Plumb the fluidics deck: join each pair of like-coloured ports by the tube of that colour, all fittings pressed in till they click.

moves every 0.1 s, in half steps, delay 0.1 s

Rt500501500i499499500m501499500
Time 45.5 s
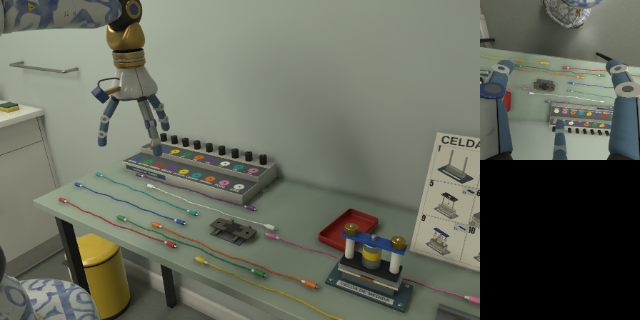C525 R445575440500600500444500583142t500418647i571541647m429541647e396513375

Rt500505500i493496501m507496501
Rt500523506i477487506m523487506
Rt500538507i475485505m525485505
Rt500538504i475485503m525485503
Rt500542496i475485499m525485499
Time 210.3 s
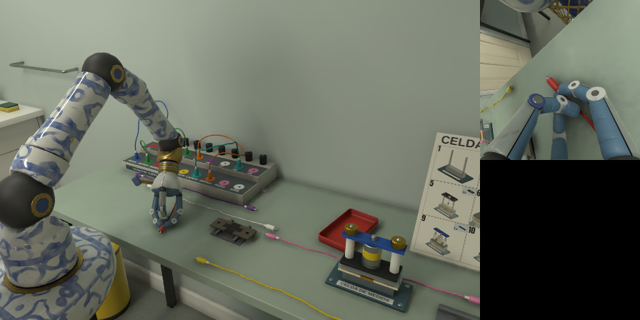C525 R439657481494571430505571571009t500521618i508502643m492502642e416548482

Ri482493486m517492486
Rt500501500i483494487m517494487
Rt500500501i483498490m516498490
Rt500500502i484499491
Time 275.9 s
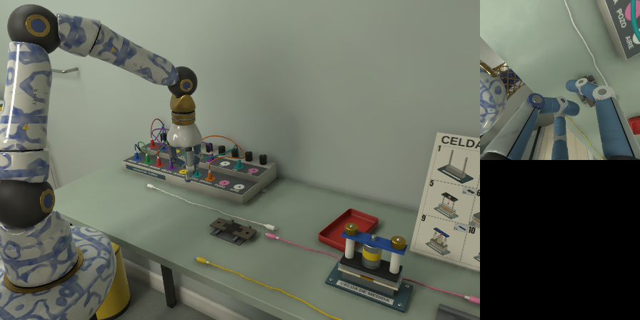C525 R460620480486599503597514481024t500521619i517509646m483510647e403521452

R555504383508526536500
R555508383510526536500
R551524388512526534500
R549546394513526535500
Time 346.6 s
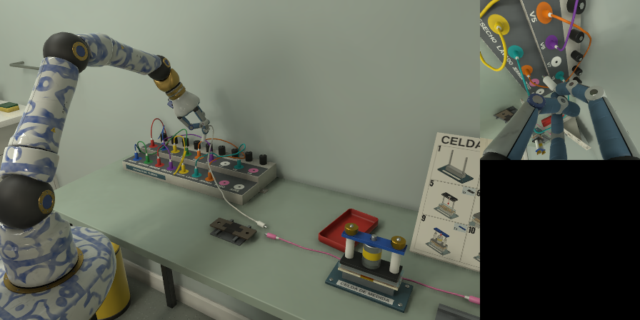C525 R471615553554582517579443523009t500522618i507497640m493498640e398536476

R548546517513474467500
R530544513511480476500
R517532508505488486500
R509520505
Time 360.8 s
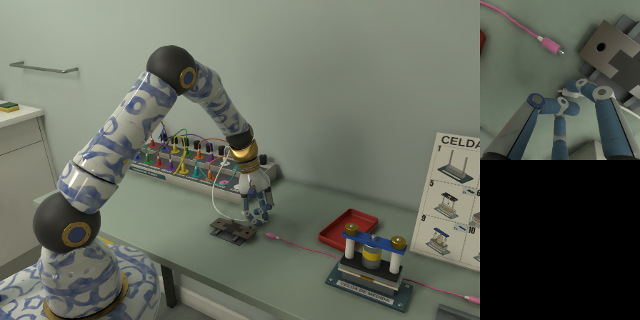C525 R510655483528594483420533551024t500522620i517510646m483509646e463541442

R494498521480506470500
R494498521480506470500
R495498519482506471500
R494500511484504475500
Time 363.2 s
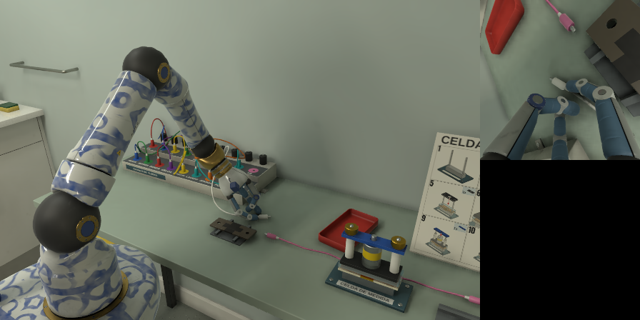C525 R505655490561577482426563523024t500522620i517510646m483509646e448542455

R497500498500498497500
hold
hold
hold
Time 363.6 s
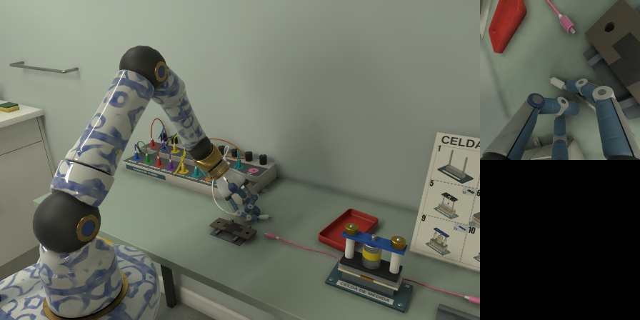C525 R505655490562577482427564522024t500522620i517510646m483509646e447542455

hold
R500502497500496500500
R499504492499494502500
R499506492499494502500
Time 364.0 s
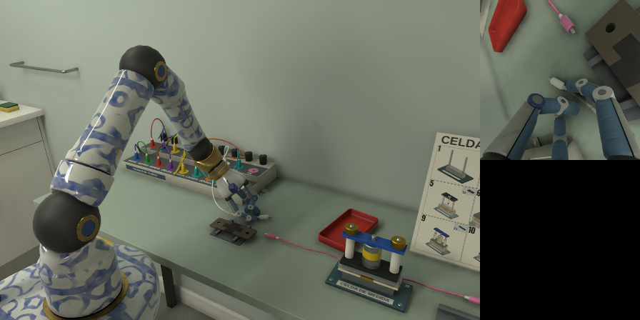C525 R505655489562577483426564520024t500522620i517510646m483509646e447542455

R501508496500494500500
hold
Ri501502502m500502501
Ri501503503m500503502
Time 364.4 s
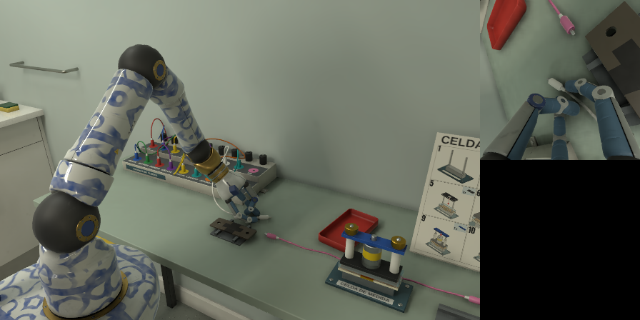C525 R504656489562577485425564518022t500522620i516508646m484508646e447541455

Ri502505503m499504503
Ri502506503m499505503
Ri503508502m498506502
R501508498i504509501m497507501
hold
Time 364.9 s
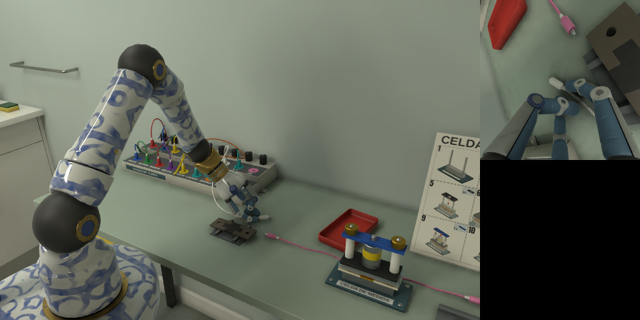C525 R504655489563577485426564518022t500522620i516509647m485509647e447541455

hold
hold
Ri489494499m510494499
Ri482490492m518489491
Ri484491492
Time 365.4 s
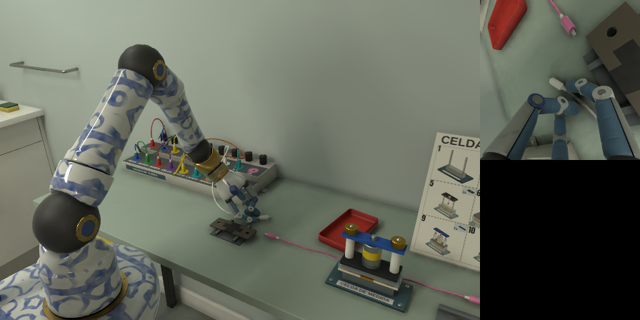C525 R504656489562577485425564518017t500522620i512507646m488507646e447542455

Ri489494493m511494493
Ri489497495m511497495
Ri488497494m512497494
Ri487496494m513496493
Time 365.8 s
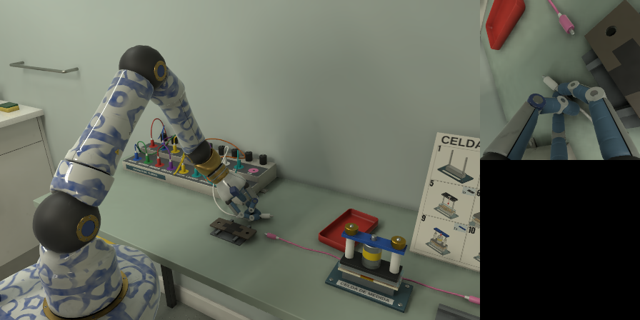C525 R505657489562577485425564518008t500521620i508501643m493500643e447542455

Rt500500498i486496493m514495492
Ri486496493
Rt500500499m515496492
hold
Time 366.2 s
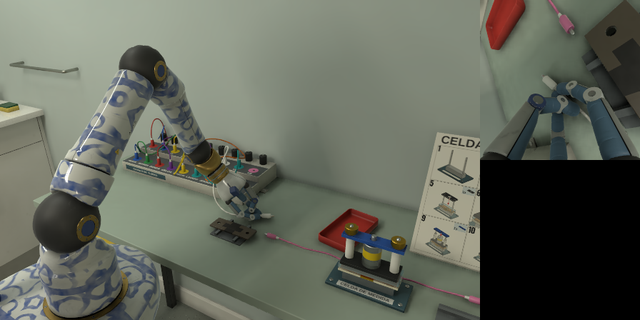C525 R505657489562577485425564518008t500521618i507498643m493498643e447542455

hold
hold
Rt500500501i485498489m514498489
Rt500500499m515498489
Rt500500498
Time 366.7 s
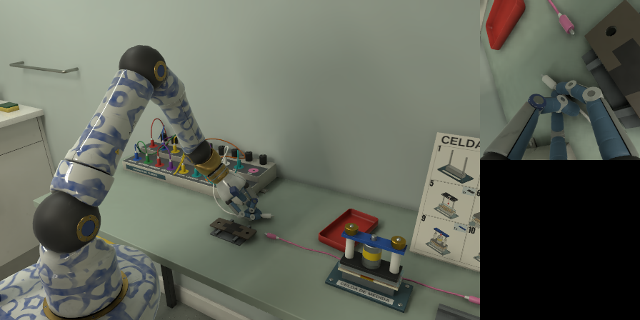C525 R505657489562577485425564518008t500521619i507497643m493497642e447542455

hold
Ri486499492m514499492
hold
Rt500500501
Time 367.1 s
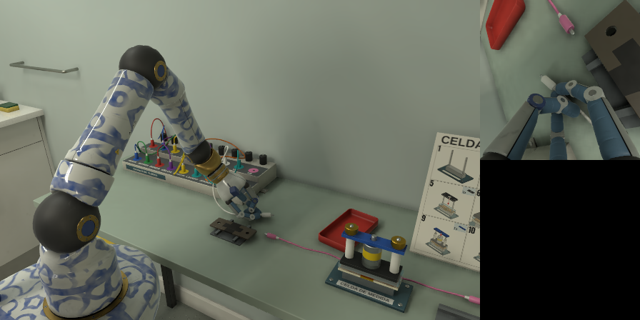C525 R505657489562577485425564518008t500521617i507497642m493497642e447542455

hold
hold
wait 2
R500492500
R500482500
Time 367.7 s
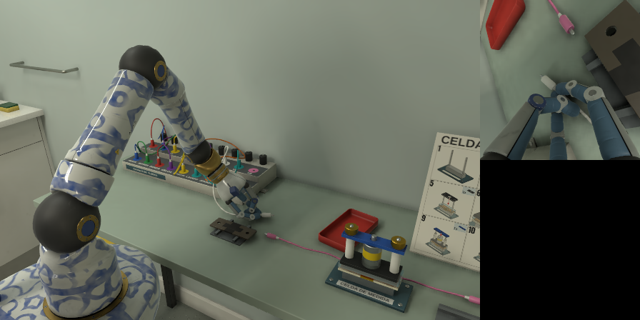C525 R505656489562577485425564518008t500521618i507497642m493497642e447541455

R499466502502504507500
R500454503505510516500
R505450504507518530500
R505450506513524543500
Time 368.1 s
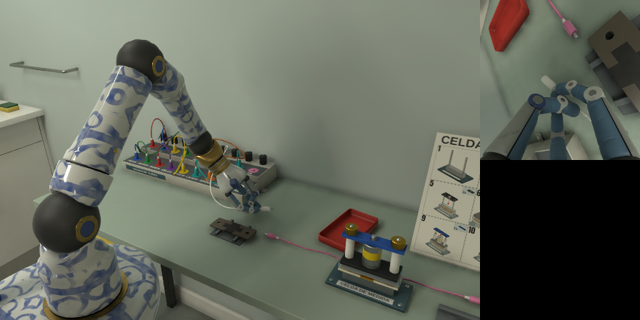C525 R504649489555582484421557523008t500521618i507497642m493497642e450537448

R500454513519526547500
R498456519521528549500
R496462525523528548500
R494470531527528546500
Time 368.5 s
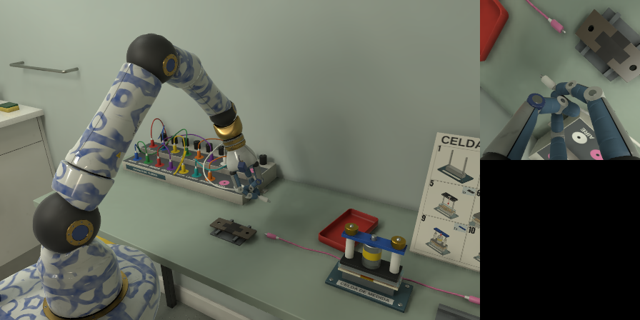C525 R503639493521597488415524546008t500521618i507497642m493497642e460536438

R490478533530528546500
R489484537531528544500
R488488539534528541500
R487490540537528541500
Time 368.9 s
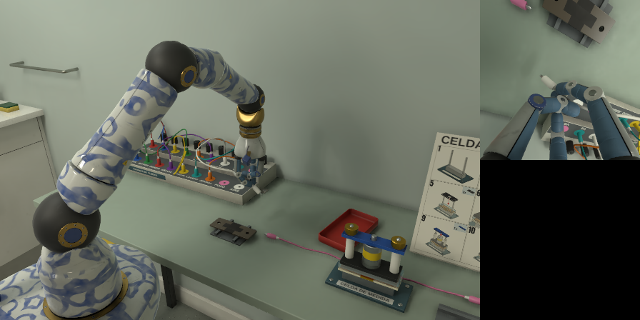C525 R500634501489599509425486564008t500521618i507497642m493497642e470539431

R486494537538528539500
R485498539540528536500
R484500541543530533500
R482500539543530533500e552536439
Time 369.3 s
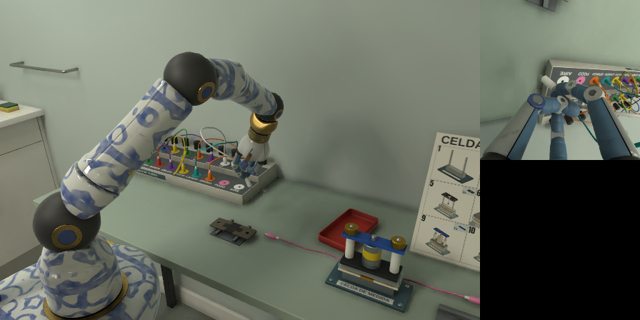C525 R496632511469586541447449568008t500521618i507497642m493497642e479544422

R484500538539526528500e549542442
R485500536536522522500e544542453
R485500529523514513500
R490502520511506506500
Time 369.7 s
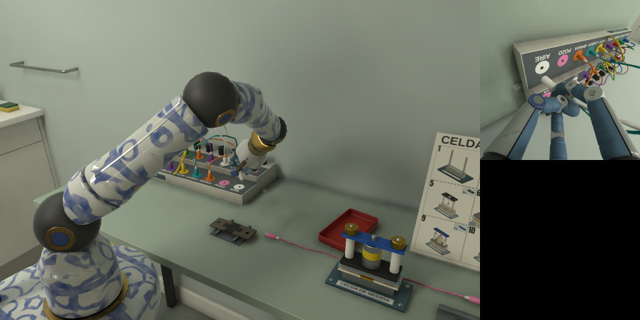C525 R493631520465566567470425558008t500521618i507497642m493497642e487551413

R494502511
hold
hold
hold
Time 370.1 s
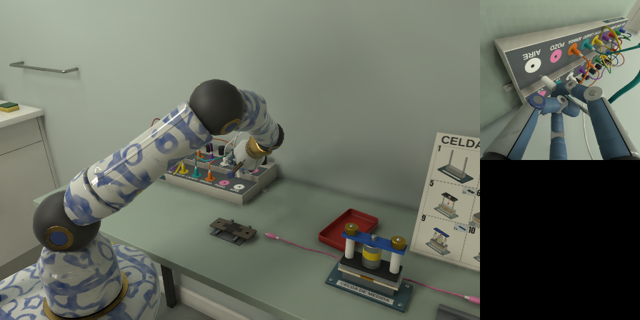C525 R492631522465563569472423557008t500521618i507497642m493497642e487552413

hold
hold
hold
hold
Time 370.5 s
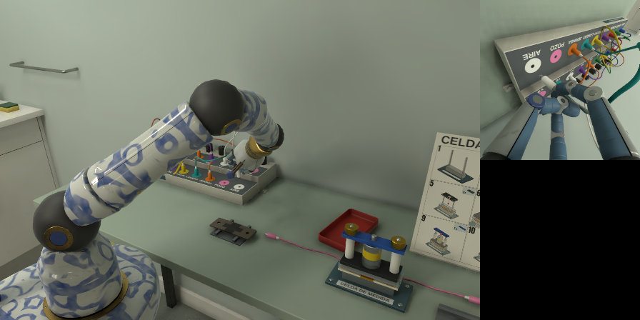C525 R492631522465563569472423557008t500521618i507497642m493497642e487552413

hold
R499508502
R498516503
R499524504
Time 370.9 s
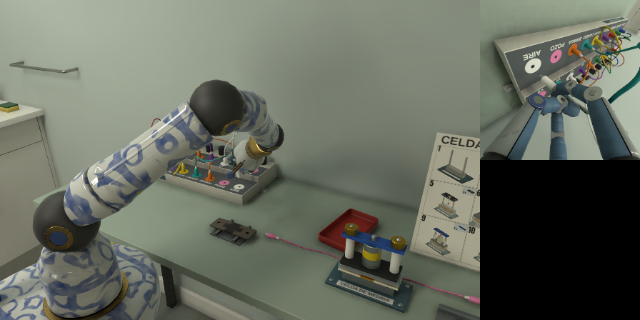C525 R492633522465563569472423557008t500521618i507497642m493497642e488553414

R499528504503500500500
R499526504
R501520506
R499514504
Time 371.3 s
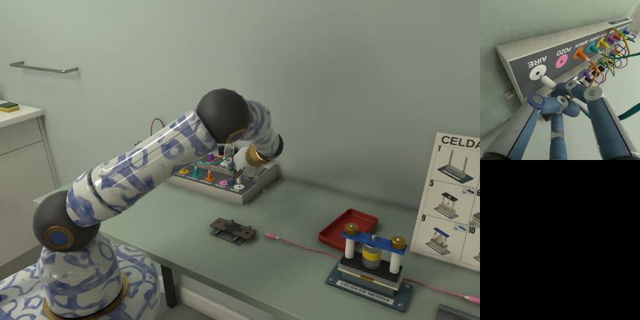C525 R492638523465562570472422556008t500522618i507497642m493497642e490557415

hold
R503506500t500500502
R502506501t500500499
hold
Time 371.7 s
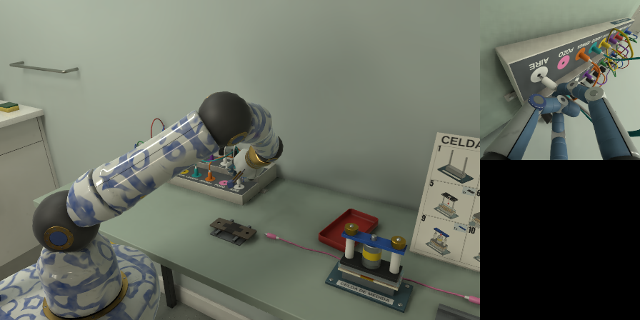C525 R492639524465562570472422555008t500522618i507500642m494499642e491558415

Ri485496491m514496491
hold
hold
hold
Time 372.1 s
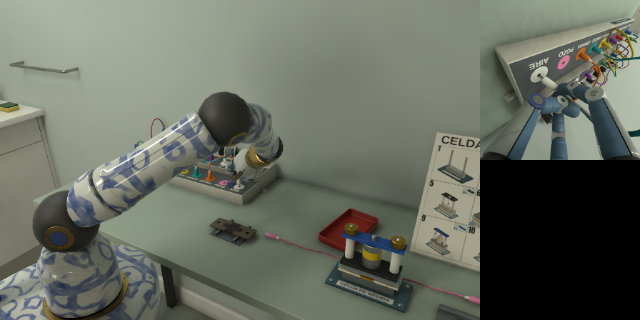C525 R492639524465562570472422555007t500521617i507500642m494500642e491558415

hold
R501498498
R501490498
R499492494
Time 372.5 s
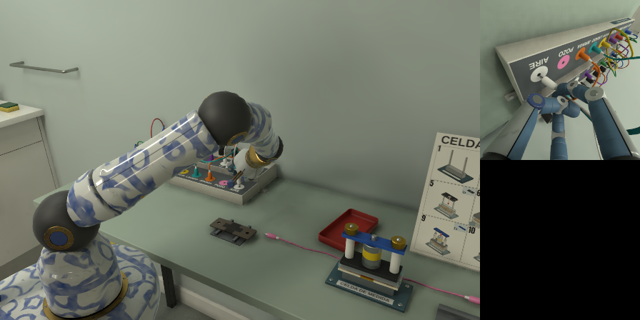C525 R492638523465562570472422556007t500521617i507499642m493498642e490557415

R499496489
R499502492
R500506497
R500508500
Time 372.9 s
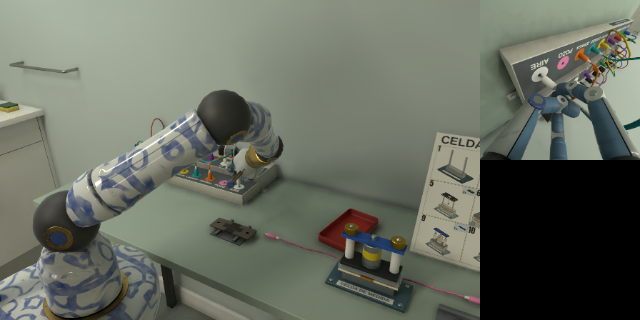C525 R492638522465562570472422556008t500521617i507498642m493498642e490557413

R500506500t500500501
hold
R500504500
hold
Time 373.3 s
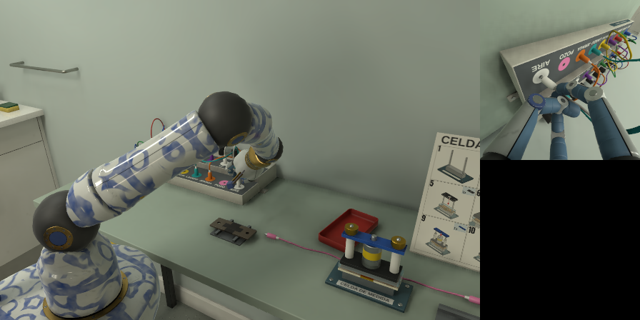C525 R491639522465562570472422556008t500522617i507498642m493498642e491557413

hold
Rt500500502i488499494m511499494
Rt500500499i483496487m517496487
hold
hold
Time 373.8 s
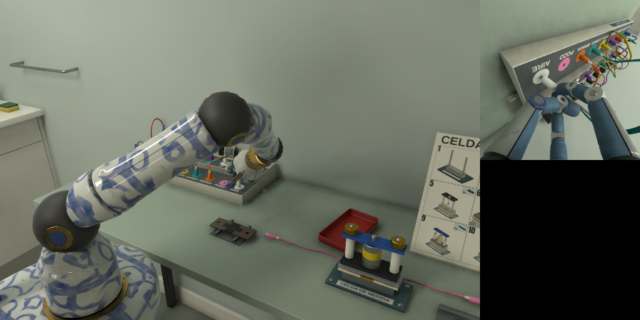C525 R491639522465562570472422556008t500522618i507498641m494498641e491557413

Ri484497489m516497489
Rt500500501
Rm515497490
hold
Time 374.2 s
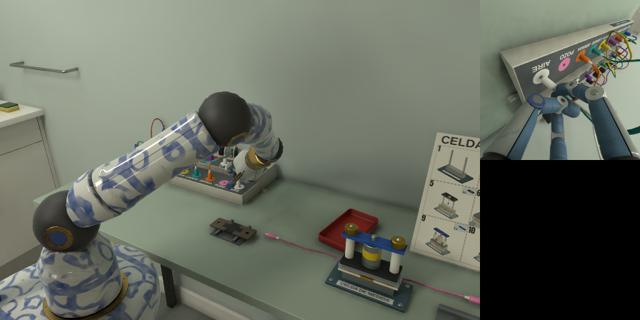C525 R491639522465562570472422556008t500522617i507498640m494498640e491557413

hold
hold
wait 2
R505508496
R509516495
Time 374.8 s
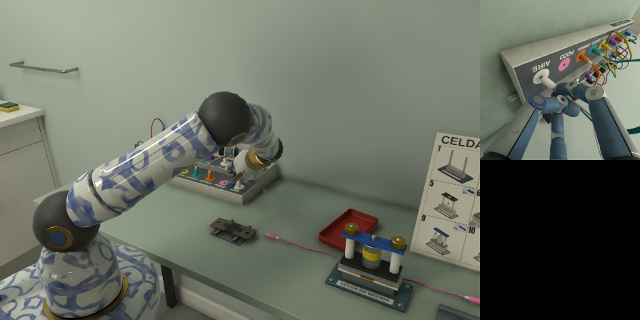C525 R491639522465562570472422556008t500521618i507498640m494498640e491558413

R510520493
R506524495
hold
R502516501
